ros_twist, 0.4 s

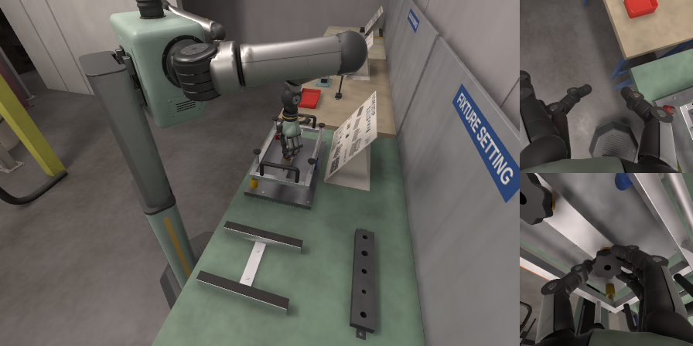R 426 -164 142, -2 -4 -100, -6 -100 4, 39, tips 0 -28 144, 23 15 144, 0 29 147, -23 21 146. L 528 337 243, 57 14 -81, 26 -96 2, 44, tips 0 31 145, 23 -102 129, 0 -30 147, -23 -100 132. Base. Camera -150 -821 772, 41 63 -66, 83 -56 -2

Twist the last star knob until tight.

right_twist: {linear: {x: 0.002, y: -0.001, z: -0.001}, angular: {x: 0.01, y: -0.01, z: -2.21}}
right_gripper: {position: 0.025}
right_thumb: {thumb_x: 0.000, thumb_y: 0.000, thumb_z: 0.000}
right_index: {index_x: 0.000, index_y: 0.000, index_z: 0.000}
right_middle: {middle_x: 0.000, middle_y: 0.000, middle_z: 0.000}
right_ring: {ring_x: 0.000, ring_y: 0.000, ring_z: 0.000}
left_twist: {linear: {x: 0.000, y: -0.001, z: 0.000}, angular: {x: 0.00, y: 0.00, z: 0.00}}
left_gripper: {position: 0.044}
left_thumb: {thumb_x: 0.000, thumb_y: 0.000, thumb_z: 0.000}
left_index: {index_x: 0.000, index_y: 0.000, index_z: 0.000}
left_middle: {middle_x: 0.000, middle_y: 0.000, middle_z: 0.000}
left_ring: {ring_x: 0.000, ring_y: 0.000, ring_z: 0.000}
cmd_vel: {linear: {x: 0.000, y: 0.000}, angular: {z: 0.000}}
